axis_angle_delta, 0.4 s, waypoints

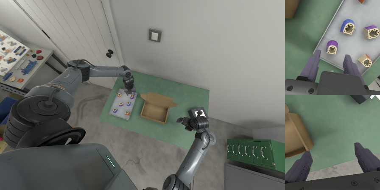R 498 -95 185, 4 8 -100, 33 -94 -7, 94. L 385 400 95, -6 -6 -100, -78 62 0, 53. Base. Camera 199 43 985, 26 29 -92, 73 -68 0

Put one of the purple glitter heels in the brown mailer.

right position: 0.0 0.0 0.0
left position: -0.1 0.0 -7.1; rotation: -0.11 0.23 0.97 1.3
base: 0.0 0.0 0.0
